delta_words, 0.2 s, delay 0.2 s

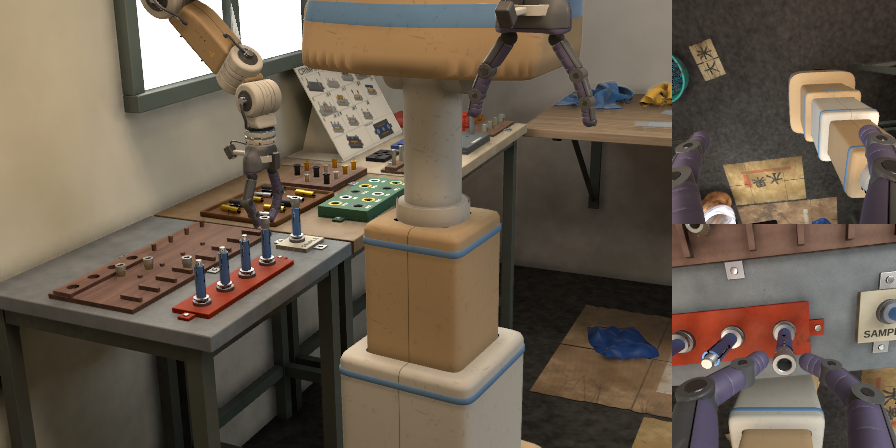R -160 543 1772, -1 100 1, 58 0 82, 26, tips 0 -22 146, 0 21 147. L 232 226 1148, 0 100 0, -84 0 54, 126, tips 0 75 146, 0 -74 147. Base. Camera 641, -1 30 95, 100 3 0

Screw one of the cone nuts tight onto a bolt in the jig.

R right 0 ccw 34 open 1t500500500i500500500 L right 0 tipaway 0 B500500500
